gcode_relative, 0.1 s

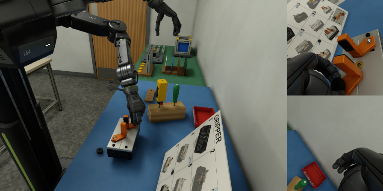R 624 143 440, 2 -1 -100, 96 29 1, 58, tips 12 4 105, 18 74 106, 3 75 106, -11 75 102, -23 77 91. L 525 -47 112, 0 1 -100, -61 79 1, 20, tips 13 -25 104, 19 -58 105, 5 -58 104, -8 -34 51, -18 -34 45. Base. Camera 646 -591 570, -13 85 -51, 99 16 3

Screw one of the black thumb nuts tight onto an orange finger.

T1 G91 G1 X-0.2 Y-0.4 Z0.1 A0.0 B0.0 C0.0 S58.5
T2 G91 G1 X0.6 Y-0.5 Z-0.2 A0.0 B-0.1 C-8.0 S5.7
